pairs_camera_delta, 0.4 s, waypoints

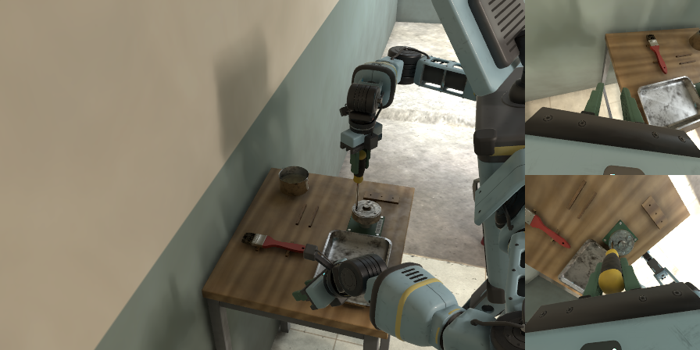R 267 -24 1444, 6 81 58, 79 -39 47, 29. L 92 252 1153, -46 32 83, 69 -46 56, 31. Base. Camera 1053, -7 -82 -57

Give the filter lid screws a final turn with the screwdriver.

R: position x=-1 y=-7 z=-5 rotation rx=+0.0 ry=-0.2 rz=-0.1 grip=-28 | L: position x=+0 y=+0 z=+0 | base forward=+1 left=-1 turn_left=+0.0
